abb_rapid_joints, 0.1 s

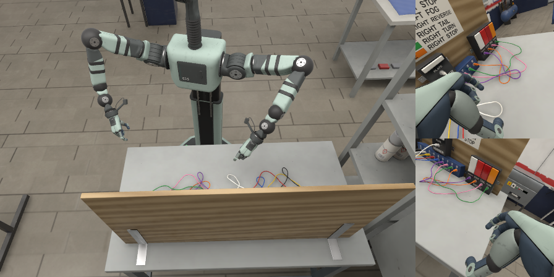R joints 144 40 -27 122 -33 -6 -48, 403 -286 147, -11 41 -91, 97 26 0, 41, tips 12 3 98, 12 75 99, 5 37 62, -8 34 55. L joints 170 71 -19 123 12 -9 -61, 401 287 154, -10 -41 -91, -96 27 -2, 41, tips 12 -3 97, 13 -76 99, 5 -37 63, -8 -34 56. Torso joints 831. Base. Camera 1109 347 1247, -57 -16 -81, -24 97 -3
T_ROB_R: MoveAbsJ [144.3,39.8,-27.2,122.1,-32.5,-6.4,-48.4], vmax, fine, tool0;
T_ROB_R: g_MoveTo 40.8;
T_ROB_R: Set_thumb [12.3,2.8,97.7];
T_ROB_R: Set_index [12.4,75.4,98.6];
T_ROB_R: Set_middle [5.5,37.0,62.0];
T_ROB_R: Set_ring [-8.4,33.6,55.2];
T_ROB_L: MoveAbsJ [169.9,71.1,-18.6,123.5,11.8,-9.0,-61.3], vmax, fine, tool0;
T_ROB_L: g_MoveTo 40.6;
T_ROB_L: Set_thumb [12.2,-3.2,97.0];
T_ROB_L: Set_index [12.6,-76.1,98.5];
T_ROB_L: Set_middle [5.5,-36.7,62.8];
T_ROB_L: Set_ring [-8.4,-33.8,55.6];
Set_torso [831.1];
Set_base [0.0,0.0,0.0];

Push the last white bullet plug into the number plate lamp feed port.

T_ROB_R: MoveAbsJ [144.0,39.8,-27.0,122.1,-32.5,-6.2,-48.5], vmax, fine, tool0;
T_ROB_R: g_MoveTo 41.0;
T_ROB_R: Set_thumb [12.2,2.7,97.6];
T_ROB_R: Set_index [12.6,76.1,98.2];
T_ROB_R: Set_middle [5.4,36.7,61.9];
T_ROB_R: Set_ring [-8.4,33.8,54.6];
T_ROB_L: MoveAbsJ [169.5,70.6,-19.5,123.7,10.6,-8.9,-61.2], vmax, fine, tool0;
T_ROB_L: g_MoveTo 40.5;
T_ROB_L: Set_thumb [12.0,-3.2,97.1];
T_ROB_L: Set_index [12.6,-76.1,98.6];
T_ROB_L: Set_middle [5.5,-36.7,62.6];
T_ROB_L: Set_ring [-8.4,-33.7,56.2];
Set_torso [832.7];
